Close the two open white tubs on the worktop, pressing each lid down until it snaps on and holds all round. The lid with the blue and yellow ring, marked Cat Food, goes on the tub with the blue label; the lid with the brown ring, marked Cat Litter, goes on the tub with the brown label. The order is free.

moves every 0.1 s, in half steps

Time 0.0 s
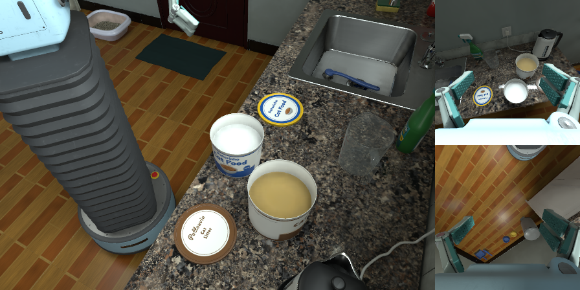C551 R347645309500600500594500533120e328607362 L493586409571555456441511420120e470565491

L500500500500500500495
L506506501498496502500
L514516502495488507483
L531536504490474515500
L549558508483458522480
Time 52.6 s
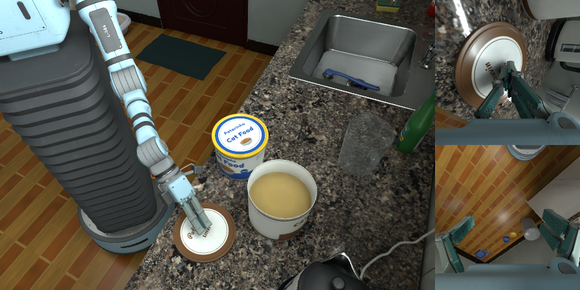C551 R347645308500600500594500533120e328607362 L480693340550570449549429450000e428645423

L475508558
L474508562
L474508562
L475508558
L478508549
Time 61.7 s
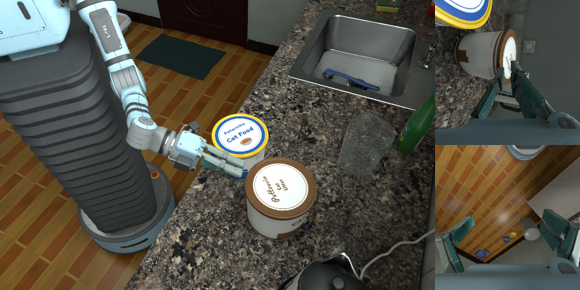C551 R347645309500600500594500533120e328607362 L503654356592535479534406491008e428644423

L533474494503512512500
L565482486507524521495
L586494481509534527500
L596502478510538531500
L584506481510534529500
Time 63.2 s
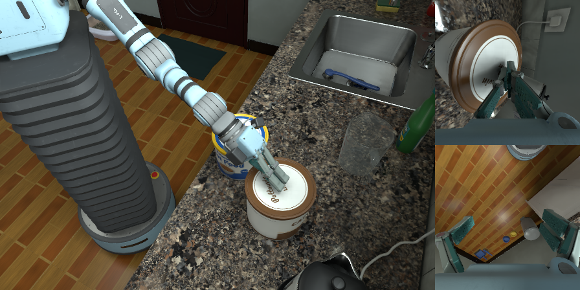C551 R346645309500600500594500533120e328607362 L528658350567560457550420468000e452624421

hold
hold
L502502500502500504510
L500482502502500504526
L493446507
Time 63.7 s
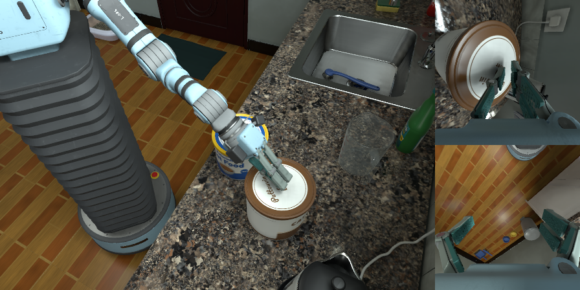C551 R347645308500600500594500533120e328607362 L528655350567561457551421467023e453625422

L480422515500500502539
L459418525
L446432535500500500540
L439446540502500500531
L439458540502500502528
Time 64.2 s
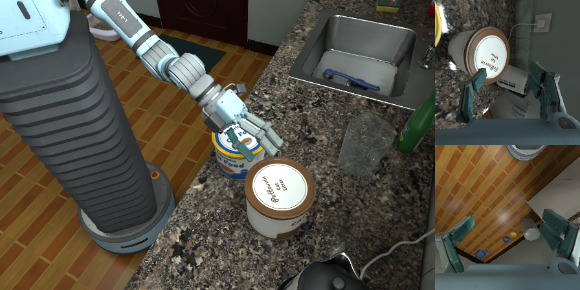C551 R347645309500600500594500533120e328607362 L515637358567560457551420468084e453631429

L452470532
L467478522
L481488512
hold
hold
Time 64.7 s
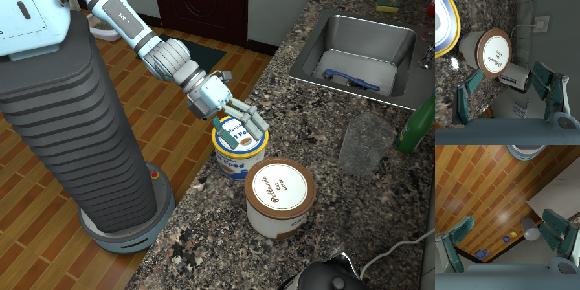C551 R347645309500600500594500533120e328607362 L509633362566561457552421467096e453633432

hold
hold
hold
hold
hold
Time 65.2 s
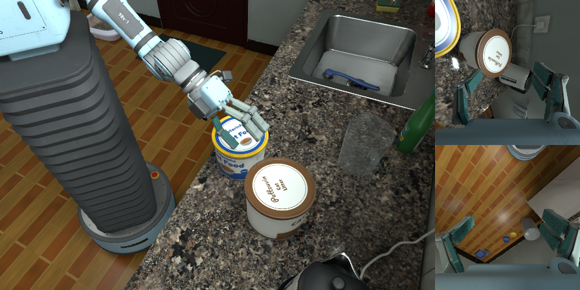C551 R347645309500600500594500533120e328607362 L509633362566562457552421467096e453633432

hold
hold
hold
hold
hold
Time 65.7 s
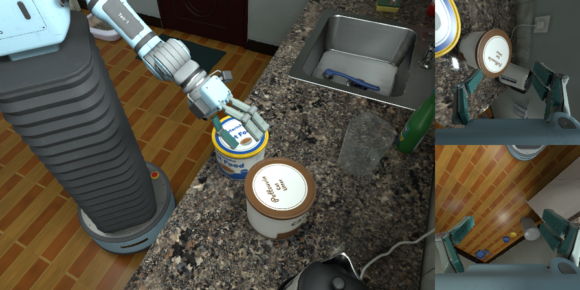C551 R347645309500600500594500533120e328607362 L509633362566562457552421467096e453633432

done
